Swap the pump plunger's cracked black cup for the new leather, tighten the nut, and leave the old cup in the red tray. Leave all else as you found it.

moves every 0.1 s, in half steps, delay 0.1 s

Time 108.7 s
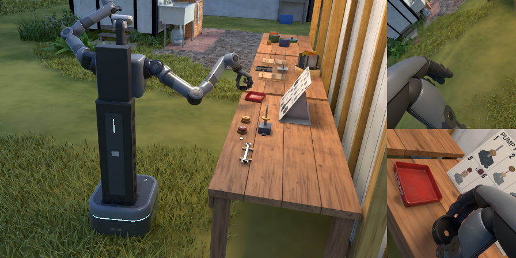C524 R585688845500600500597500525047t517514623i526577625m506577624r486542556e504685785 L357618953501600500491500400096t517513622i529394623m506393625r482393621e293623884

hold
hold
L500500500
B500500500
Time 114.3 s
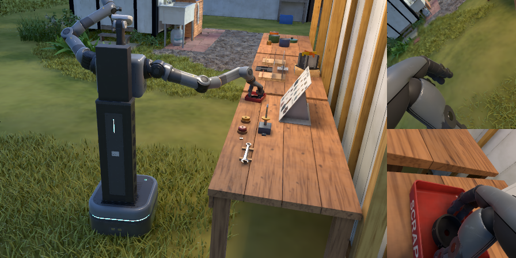C524 R612714878500600500589500545062t517507624i527586625m506586624r487540564e515677817 L357618953501600500491500400096t517513622i529394623m506393625r482393621e293623884

R500464500
R500456500
R500458500
R497462498499500502500
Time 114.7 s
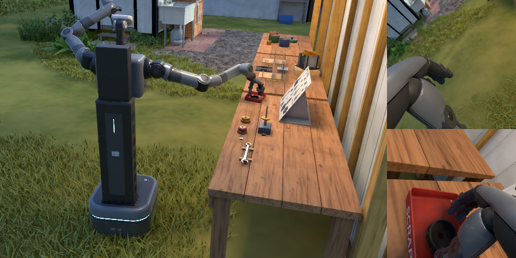C524 R612708878500600500589499545062t517508624i527586625m506586624r487540566e516674817 L357618953501600500491500400096t517513622i529394623m506393625r482393621e293623884

R482468480499504502500
R464472455500508500500
R450472436500510500500
R445466428500512500500
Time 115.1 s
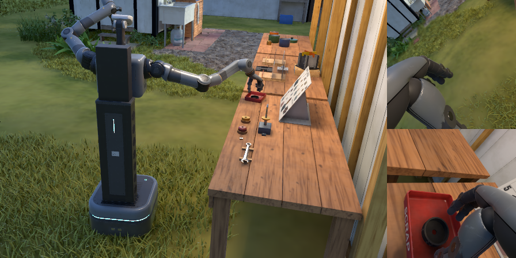C524 R608701873500600500591500542062t517508624i527586625m506586624r487540566e515674810 L357619953501600500491500400096t517513622i529394623m506393625r482393621e293623884

R442464429499514502500
R442466429499514502500
R442468429499514502500
R442468429499514502500e471518446
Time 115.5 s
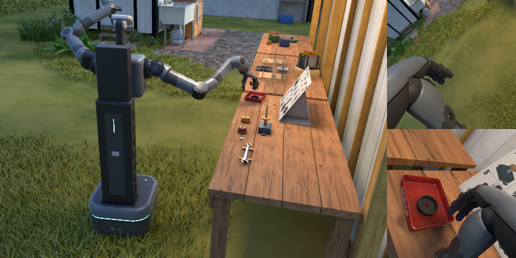C524 R595693858500600500594500533062t517508624i527586625m506586624r487540566e510681794 L357618953501600500491500400096t517513622i529394623m506393625r482393621e293623884

R453474442499512502500
R468482460499508502500
R484492479
hold
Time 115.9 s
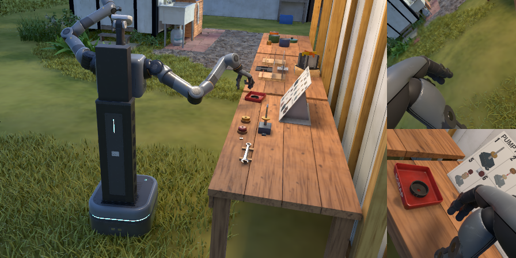C524 R585687845500600500597500525062t517508624i527586625m506586624r487540566e504685785 L357618952501600500491500400096t517513622i529394623m506393625r482393621e293623884

R500500500
hold
hold
hold
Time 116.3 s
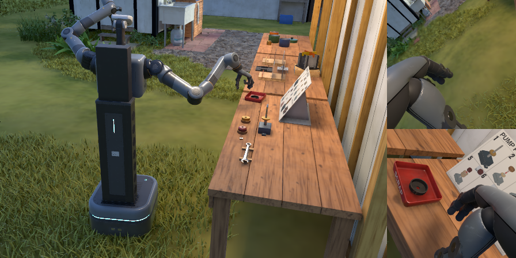C524 R585687844500600500597500525062t517508624i527586625m506586624r487540566e504685784 L357618953501600500491500400096t517513622i529394623m506393625r482393621e293623884

B497500497
B486500486
B470501470
R501500487 L503494488 B457502455
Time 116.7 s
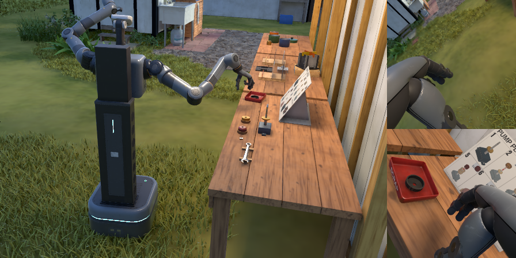C524 R585687837500600499597501523062t517508624i527586625m506586624r487540566e504685781 L360620951501600499488499401096t517513622i529394623m506393625r482393621e294623883

B450502448
B449502449
B454502456
B466501467
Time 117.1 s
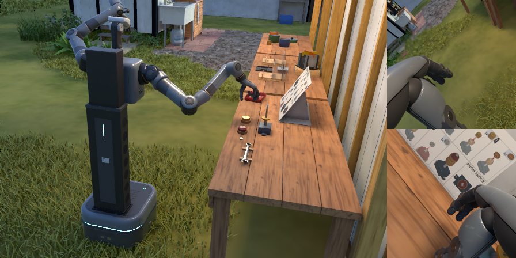C524 R584688776499600500600501505062t517508624i527586625m506586624r487540566e492685735 L382618927501600500471501404096t517513622i529394623m506393625r482393621e305623874

B481501483
R500500512 L499504509
hold
hold
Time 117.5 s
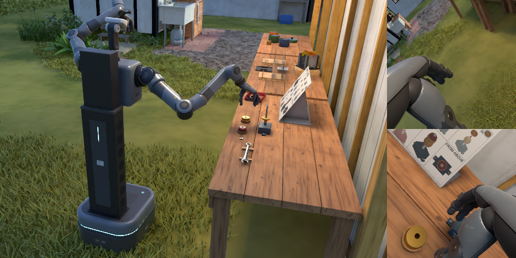C524 R582687766500600500600500503062t517508624i527586625m506586624r487540566e489685726 L385618923501600500469501405096t517513622i529394623m506393625r482393621e307623871

hold
hold
R500500496
hold
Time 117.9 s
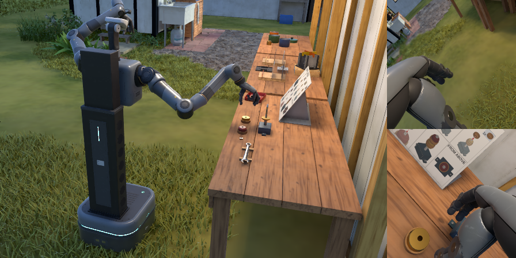C524 R582687767500600500600500503062t517508624i527586625m506586624r487540566e490685727 L384618924501600500469500405096t517513622i529394623m506393625r482393621e306623871

L500502504
hold
hold
Rt500494500i501505500m500506500
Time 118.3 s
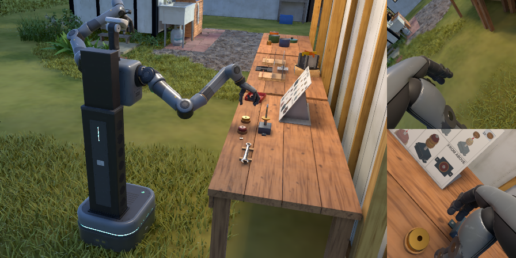C524 R582687767500600500600500503062t517508624i527586625m506586624r487540566e490685727 L385618924501600500469500405096t517513622i529394623m506393625r482393621e307623871

hold
hold
hold
R495508501500502500500
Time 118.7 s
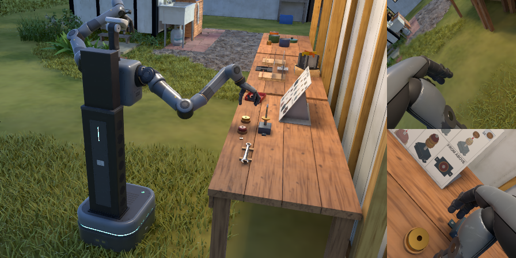C524 R582687767500600500600500503072t516502624i528591625m506591624r487540566e490685727 L385618924501600500469500405096t517513622i529394623m506393625r482393621e307623871

R486522504500508500500
R476538505500514500500
R467552509501518498500
R469550510501518498500
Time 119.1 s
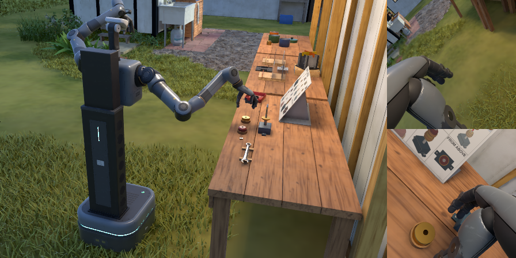C524 R578694768500600500600500495073t516502624i528591625m506591624r487540566e487688726 L385618924501600500469500405096t517513622i529394623m506393625r482393621e307623871

R475538506500514500500
R485524503500508500500
R495510501
hold
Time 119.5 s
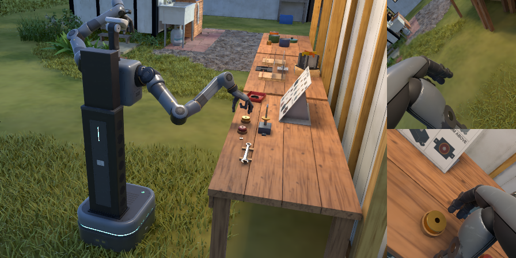C524 R573701769501600500599499486073t516502624i528591625m506591624r487540566e482693726 L385618924501600500469500405096t517513622i529394623m506393625r482393621e307623871

hold
R523512509
R543524514
R541538513
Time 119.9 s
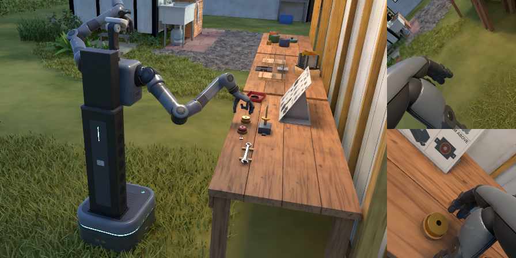C524 R577703771500600500599500486073t516502624i528591625m506591624r487540566e483693727 L384618924501600500469500405096t517513622i529394623m506393625r482393621e307623871

R529546510e505502508
R513542505e497504501
R502536501
R498530499
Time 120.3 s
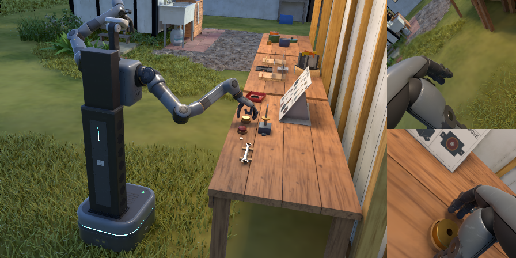C524 R582712772500600500599500486073t516502624i528591625m506591624r487540566e485693729 L385618924501600500469500405096t517513622i529394623m506393625r482393621e307623871

R498522499
R500512500
hold
hold
